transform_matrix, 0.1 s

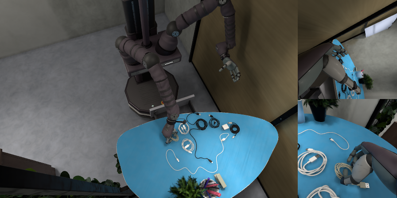R 734 -65 744, 29 18 -94, 53 -85 0, 14, tips 15 21 122, 15 64 123, 7 35 80, -9 32 70, -22 32 63. L 495 430 971, 73 -68 8, -67 -69 27, 114, tips 15 24 137, 21 -109 141, 4 -109 141, -13 -110 136, -28 -111 118. Camera 1048 -274 2103, -45 10 -89, 32 95 -6
right matrix: 0.794 0.534 0.290 0.734 0.502 -0.845 0.184 -0.065 0.343 0.000 -0.939 0.744; gripper: 0.014; thumb: 0.015 0.021 0.122; index: 0.015 0.064 0.123; middle: 0.007 0.035 0.080; ring: -0.009 0.032 0.070; little: -0.022 0.032 0.063
left matrix: 0.130 -0.673 0.728 0.495 0.248 -0.689 -0.681 0.430 0.960 0.269 0.077 0.971; gripper: 0.114; thumb: 0.015 0.024 0.137; index: 0.021 -0.109 0.141; middle: 0.004 -0.109 0.141; ring: -0.013 -0.110 0.136; little: -0.028 -0.111 0.118

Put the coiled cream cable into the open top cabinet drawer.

right matrix: 0.794 0.534 0.290 0.734 0.501 -0.846 0.184 -0.065 0.343 0.000 -0.939 0.741; gripper: 0.013; index: 0.015 0.063 0.123; ring: -0.009 0.032 0.071
left matrix: 0.129 -0.673 0.728 0.495 0.247 -0.689 -0.681 0.430 0.960 0.268 0.077 0.971
